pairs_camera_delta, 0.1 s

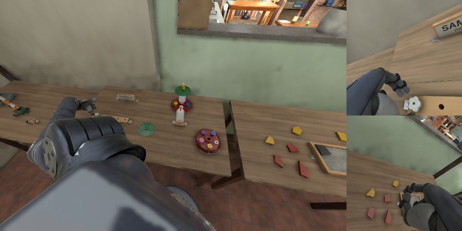R 534 74 278, 0 62 79, 66 -59 46, 0, tips 33 78 94, 29 110 122, 5 40 64, -10 38 58, -22 37 54. L -573 -26 831, 0 62 79, 37 73 -57, 37, tips 15 -21 125, 24 -73 126, 6 -73 125, -10 -40 66, -21 -40 59. Base. Head 41 52. Camera 1505, 0 -62 -79

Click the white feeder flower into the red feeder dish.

R: position x=+0 y=+0 z=+0 thumb thumb_x=+0 thumb_y=+0 thumb_z=+0 index index_x=+0 index_y=+0 index_z=+0 middle middle_x=+0 middle_y=+0 middle_z=+0 ring ring_x=+0 ring_y=+0 ring_z=+0 little little_x=+1 little_y=+0 little_z=+1 | L: position x=+1 y=+10 z=+16 grip=-7 thumb thumb_x=+0 thumb_y=-5 thumb_z=+0 index index_x=+0 index_y=+6 index_z=+0 middle middle_x=+0 middle_y=+4 middle_z=+0 ring ring_x=+0 ring_y=+0 ring_z=+0 little little_x=+0 little_y=+0 little_z=+0 | base forward=+0 left=+0 turn_left=+0.0 | head pan=-0.1 tilt=+0.0
